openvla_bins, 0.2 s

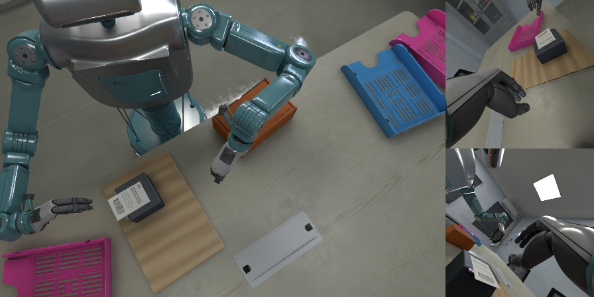R -387 163 808, 86 -1 50, 46 -39 -80, 28, tips 15 25 124, 21 69 125, 4 68 125. L 2 60 856, 3 29 96, 56 -80 23, 16, tips 15 -32 124, 21 -62 125, 4 -62 125. Base. Camera 1744, 0 -33 -94

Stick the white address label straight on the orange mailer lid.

128 128 128 128 128 128 75 128 128 128 128 128 128 128 128 128 128 128 128 128 128 128 42 128 128 128 128 128 128 128 128 128 128 128 128
